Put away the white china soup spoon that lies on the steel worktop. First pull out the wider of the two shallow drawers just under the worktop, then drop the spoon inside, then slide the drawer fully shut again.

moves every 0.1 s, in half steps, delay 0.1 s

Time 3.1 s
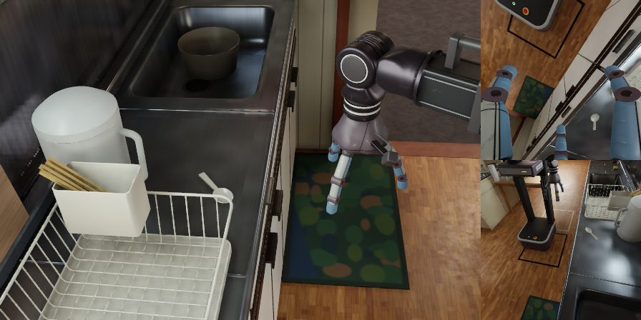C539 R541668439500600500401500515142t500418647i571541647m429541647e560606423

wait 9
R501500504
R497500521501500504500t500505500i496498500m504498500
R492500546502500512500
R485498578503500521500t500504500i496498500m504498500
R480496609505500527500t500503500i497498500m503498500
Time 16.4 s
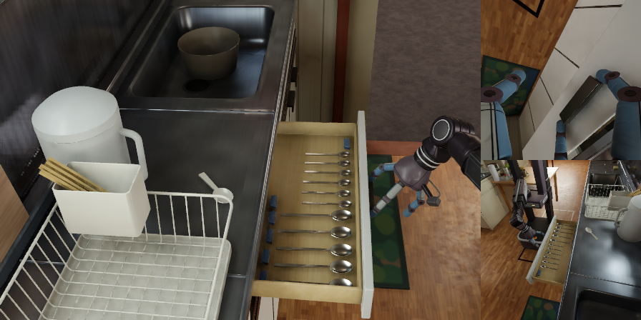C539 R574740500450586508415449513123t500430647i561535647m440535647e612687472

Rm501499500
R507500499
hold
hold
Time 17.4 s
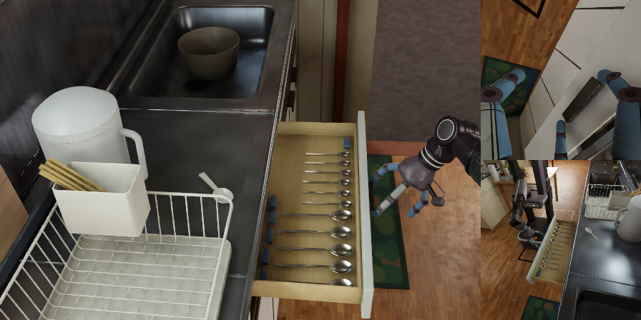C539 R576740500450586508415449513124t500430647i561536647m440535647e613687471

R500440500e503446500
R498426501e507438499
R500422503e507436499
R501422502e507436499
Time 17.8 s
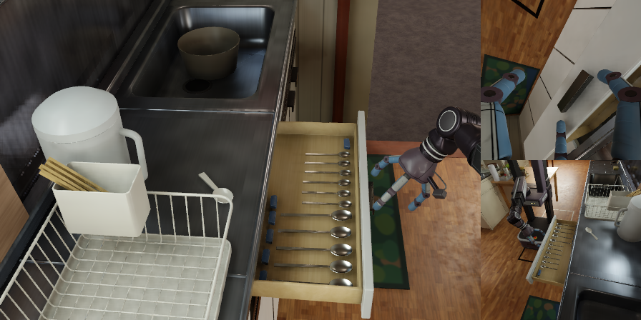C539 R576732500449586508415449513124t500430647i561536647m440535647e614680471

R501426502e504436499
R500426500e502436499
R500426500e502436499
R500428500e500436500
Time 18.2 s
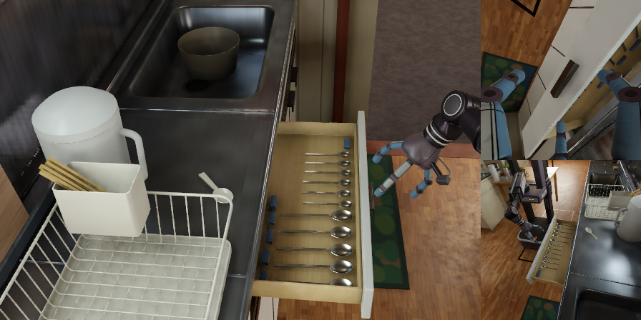C539 R576722500448585508416447513124t500430647i561536647m440535647e614670471

R500426500e502436499
R501426502e502436499
R501428502e500436500
R501432502e498436501
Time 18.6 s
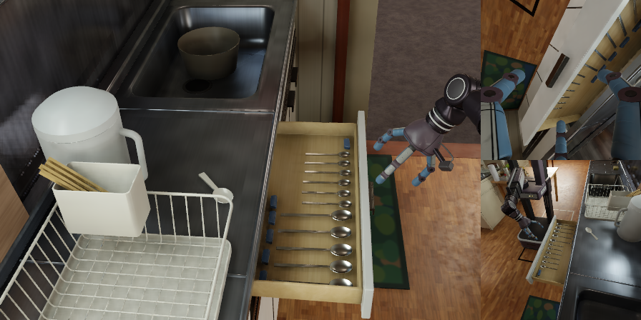C539 R576712500448585508416447513124t500430647i561536647m440535647e614660471

R500440500e493436501
R500454500e494450500
hold
hold
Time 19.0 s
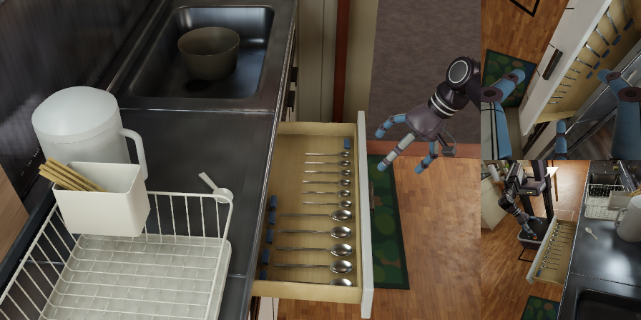C539 R576703500449586508415449513124t500430647i561536647m440535647e614650471

hold
hold
R496500501
R480500501503496500500t500505500i495497500m505497500
R459500501504494499500t500511500i490494500m509494500
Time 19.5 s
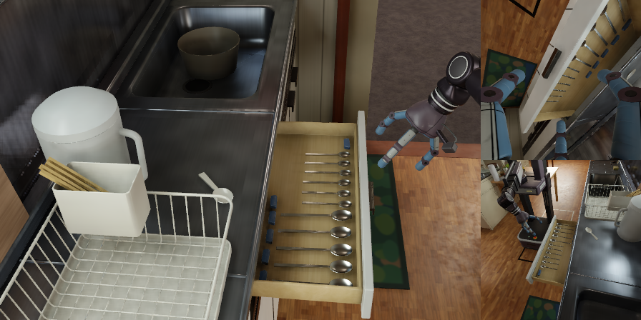C539 R576701500450586508415449513124t500430647i561536647m440535647e613648471

R422500501507488499500t500510500i490494500m510494500
R391500498509484498500t500507500i490494500m510494500
R368500499512480498500t500504500i490494500m510495500
R358500500512478498500t500504500i490494500m510494500
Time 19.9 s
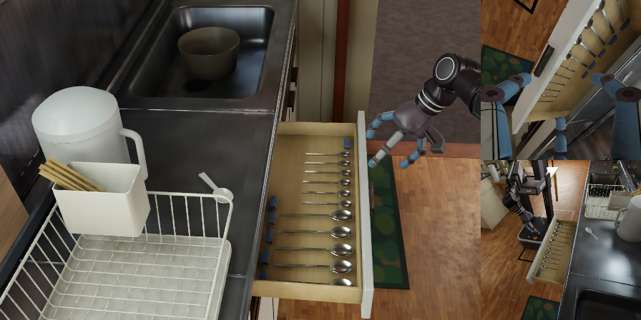C539 R567701500450586508414449508100t500441647i550529647m451528647e606648471

R355500500513478497500t500506500i490494498m510494497
R352500500512478498500t500508500i490494494m510494493
R352500500513478497500t500509500i490494490m510494489
R352500500513478500500t500509498i489494488m511494489
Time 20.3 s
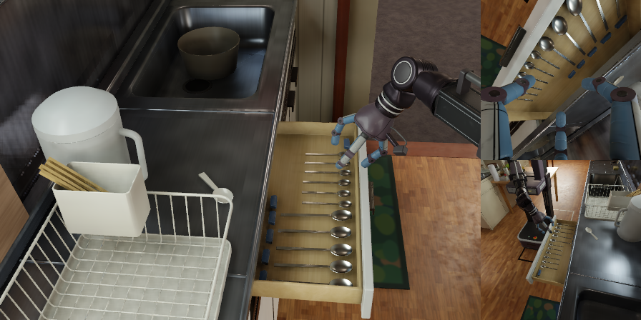C539 R546701500450586507413451495075t500448647i537521644m464521644e587648473

R354500498513478500500t500511493i492495492m504498494
R354500498513478500500t500512489i497498496m503498497
R354502498513476497500t500512489i498499499m502499499
R351504498512476495500t500508495i498499499m501500499
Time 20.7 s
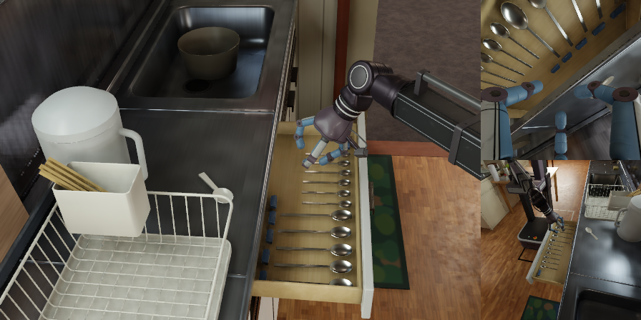C539 R524702499450586508414452481050t500463640i526515633m473516634e568648474

R351510498511476488500t500501502i494496498m505497497
R352518500507476481500t500497501i499500500m501499499
R360526499504476471500t500501497i501501501
R369530501502478462500t500503496m499501501
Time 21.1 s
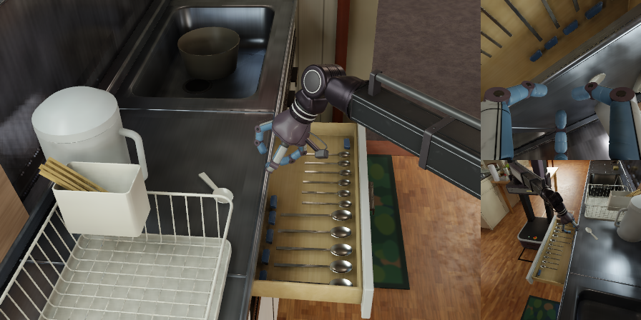C539 R502703499454588507415458468041t500468637i522513632m476514631e546648476

R379532500499480456500t500502498i498498498m503498499
R387528499498480452500t500500499i501500500m500500501
R392524500497480450500t500501500
R395516500498482452500
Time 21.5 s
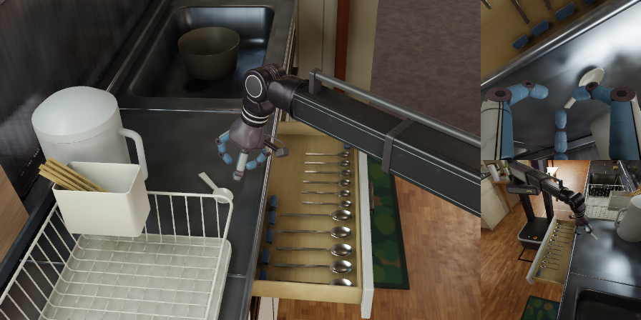C539 R483708499473596503412476458040t500470633i523513632m477513632e518648480

R413510500499484459500t500501500
R432504500500488469500
R459502501499492480500
hold
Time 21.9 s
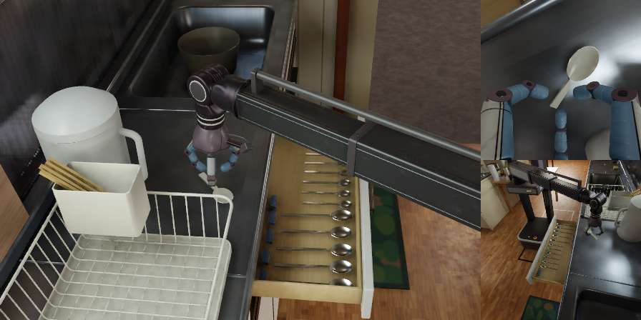C539 R470710499495600501413496450041t500471633i525514633m476514633e492648482

hold
hold
hold
R500502500
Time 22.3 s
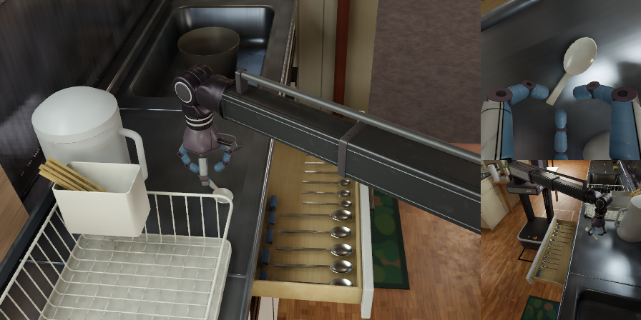C539 R467710499500600500414500449041t500471633i525514633m476514633e487648483

R500512500e500512500
R500528500e500528500
R500544500e500542500
R501550502e500550500
R501544502e500542500
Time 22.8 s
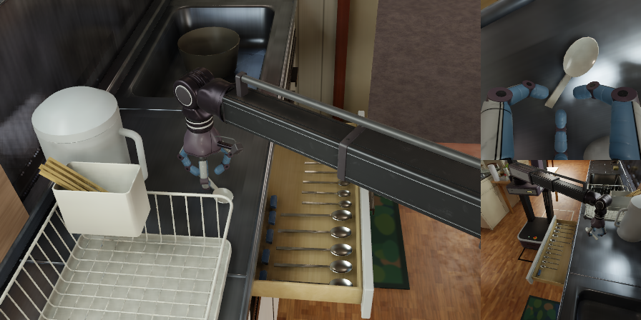C539 R467713498500600500414500449041t500471633i525514633m476514633e486651483

hold
hold
hold
Rm499501501
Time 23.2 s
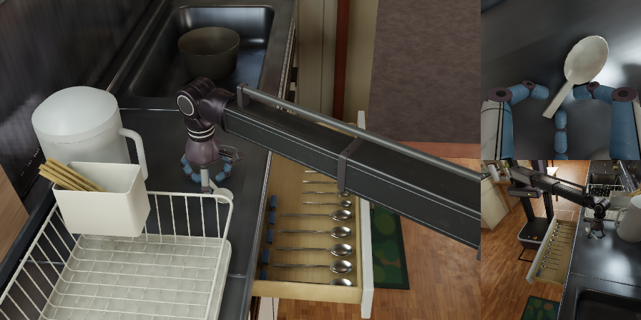C539 R467718498500600500414500449041t500471632i525514632m476514632e486656483

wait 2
Rt500504501i497498501m503498501
hold
Rt500504501i497498501m503498501
R498502501t500503501i497498501m503498501
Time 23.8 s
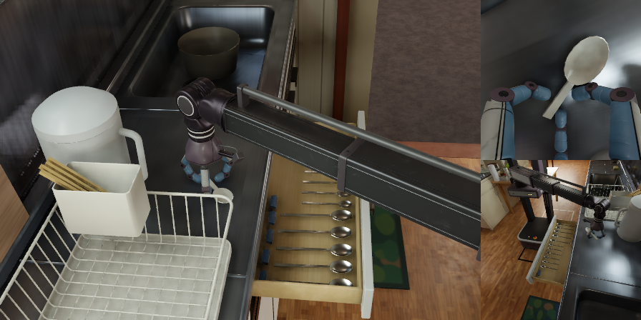C539 R467718499500600500414500449035t500475631i522513631m478513631e486657483

Ri497498501m503498501
Rt500502501i497498501m503498501
Rt500502501i497498501m503498501
Rt500502501i497498501m503498501
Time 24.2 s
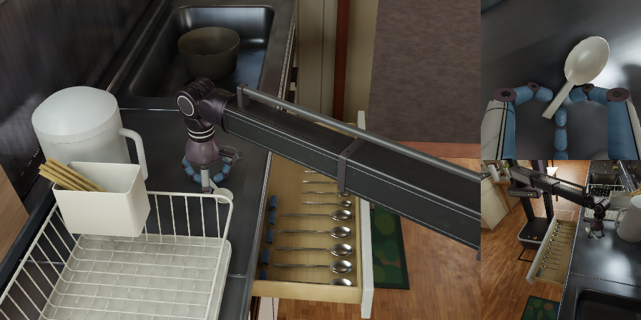C539 R467718499500600500414500449027t500478631i518511631m482510631e487657483

Rt500503501i497498501m503498501
Rt500503501i497498501m503498501
Rt500503501i497498501m503498501
Rt500498501i497498501m503498501
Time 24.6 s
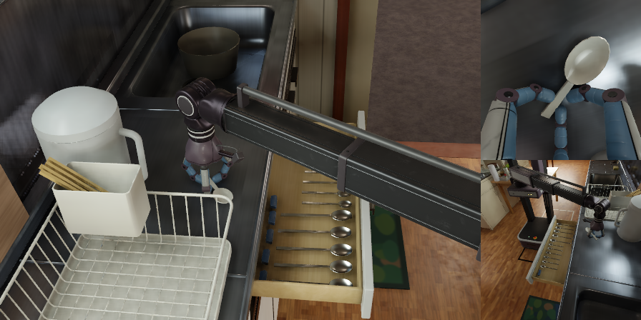C539 R467718499500600500414500449019t500481631i515508631m485508631e486657483

Ri497498501m503498501
Ri502501501m503498501
Rm503499501
Rm503499501
Rm503499501
hold
Rm503498501
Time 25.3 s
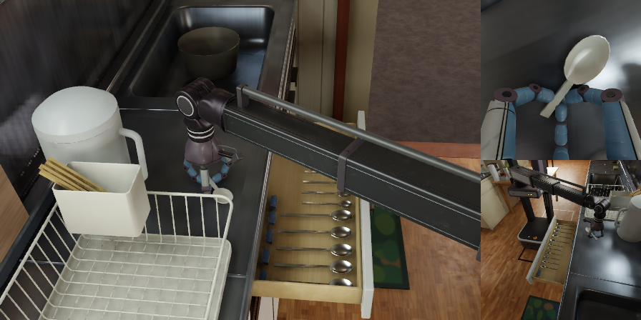C539 R467718499500600500414500449015t500480631i514507631m490506631e486657483

hold
Rm503498501
Rm503498501
hold
Rm503497501
hold
Rm503497501
Rt500500501i501501501m499500501
Rt500503500i498499500m501498499
Rt500505499i495498498m504497497
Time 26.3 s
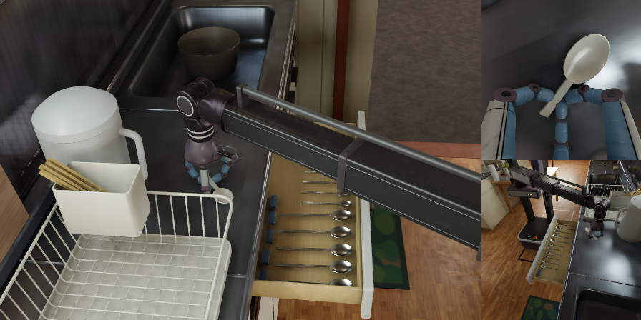C539 R467718499500600500414500449013t500480631i514508631m494505631e486657483

Rt500506498i494497497m506495496
hold
Rt500505499
hold
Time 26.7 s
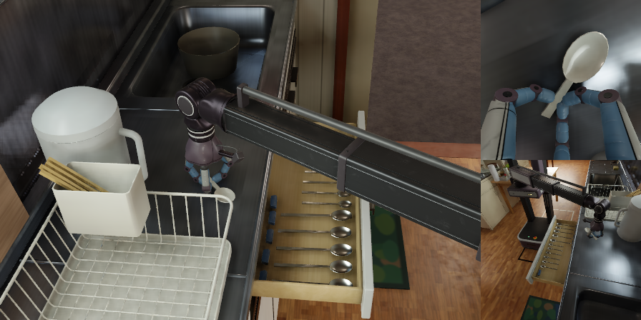C539 R467718499500600500414500449009t500481631i510506629m496505631e487657483

hold
R500498500
R500486500e500484500
R500470500e500468500
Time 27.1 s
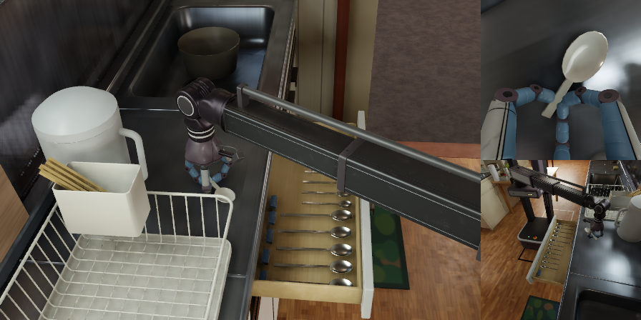C539 R467718499500600500414500449009t500481631i510506630m496506631e487657483

R500456500e500456500
R500452500e500454500
R500466500e500466500
hold
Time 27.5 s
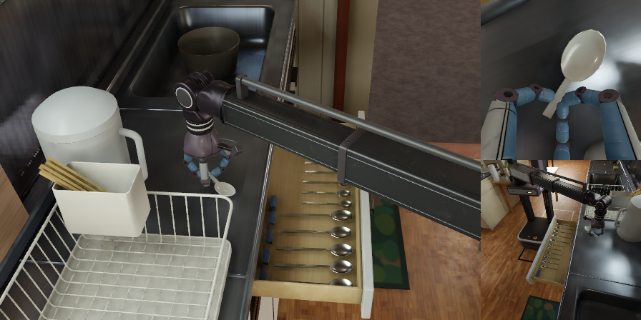C539 R467712498500600500414500449009t500481632i510506630m496505631e487651483

hold
hold
hold
R516500513500506503500
R535498528498512507500
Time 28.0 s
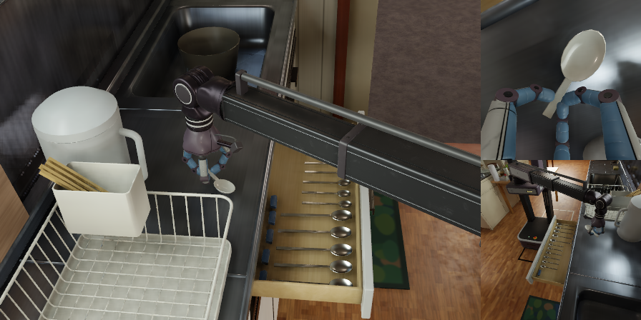C539 R467711498500600500414500449009t500481632i510506630m496505631e487649483

R561498550496522514500
R581498567496528520500
R595496577495534522500
R601496582497536524500
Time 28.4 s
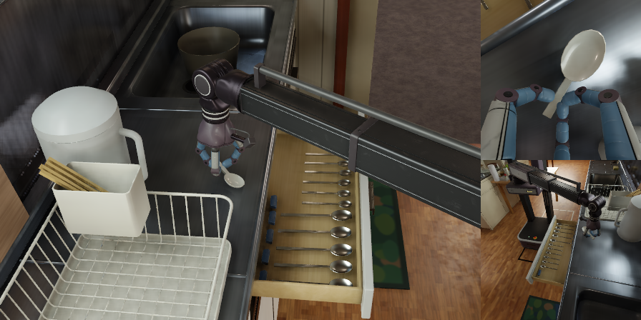C539 R475710506493600499409493458009t500481632i510506630m496505631e496649488

R603492583495538525500
R604492585495538525500
R604490585495538525500
R605488584497536524500
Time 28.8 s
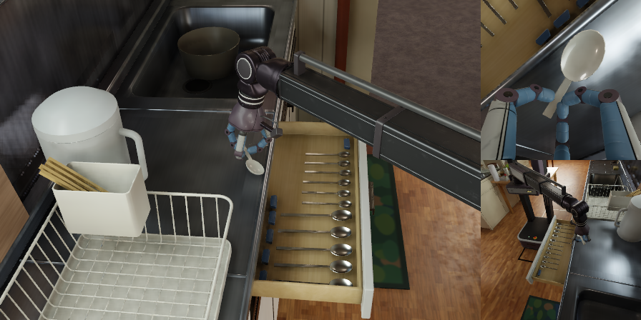C539 R490709518480598499405480477009t500481632i510506630m496505631e516649498

R605486584497536524500
R605484584497536524500
R604484585495536525500
R601484582495536525500
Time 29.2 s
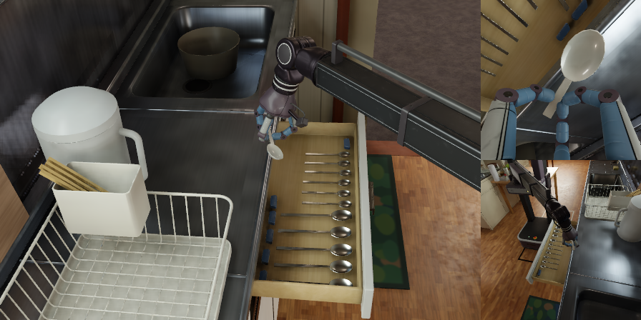C539 R505707531468595502405468495009t500481632i510506630m496505631e537649508

R588486572495532522500
R572488557496526517500
R547492536498516510500
hold
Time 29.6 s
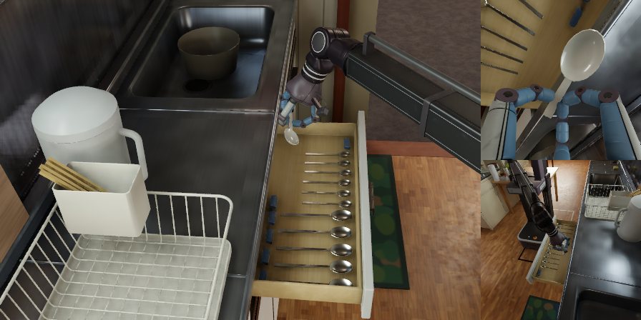C539 R518705541458591506410458511009t500481632i510506630m496505631e554649515

R511498509
R503498503500502500500
hold
hold
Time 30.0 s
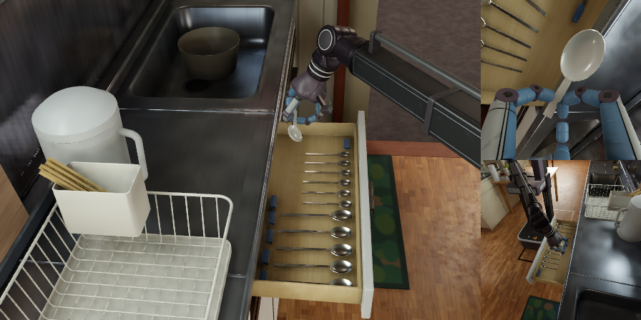C539 R520704543457590507411456514009t500481632i510506630m496505631e558649517

R500502500
R500508500e500508500
R501520502e501522502
R501538502e500536500
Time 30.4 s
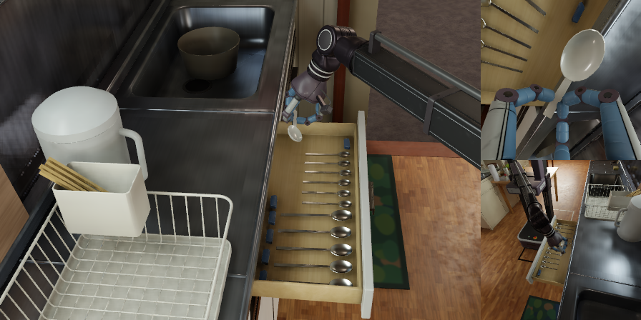C539 R520705543457590507411457514009t500481632i510506630m496505631e558649517

R501556502e498550501
R500572500e494560502
R500578500e493564501
R500576500e496564501
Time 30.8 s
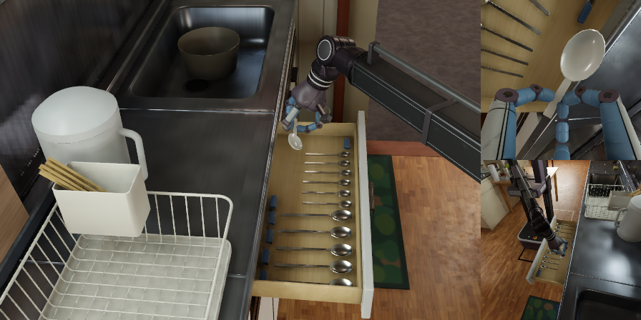C539 R520712543458590507411457514009t500481632i510506630m496505631e558655517

R501576502e498564501
R501576502e498564501
R501576502e498564501
R500574500e500564500
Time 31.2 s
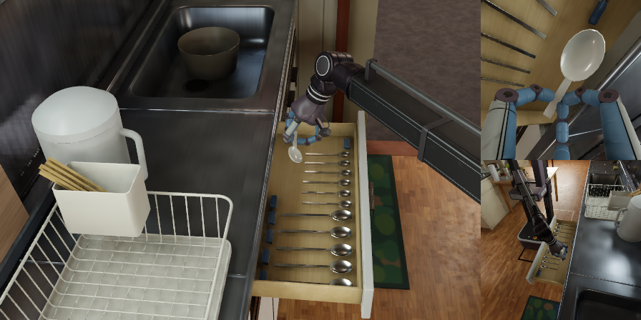C539 R520723543459591506410458514009t500481632i510506630m496505631e557665517

R500572500e500564500
R500572500e500564500
R500568500e503564500
R501558502e507560499
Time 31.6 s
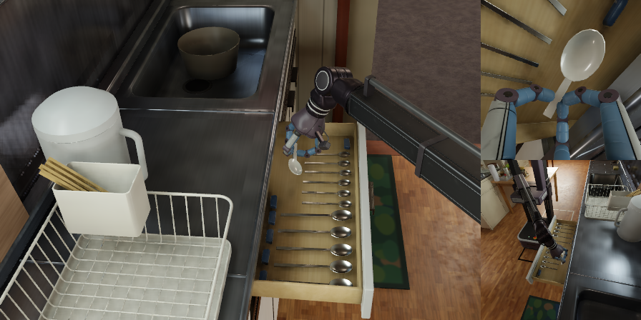C539 R520732543458591506410458514009t500481632i510506630m496505631e557675517

R501540502e507544499
hold
R500508500
hold
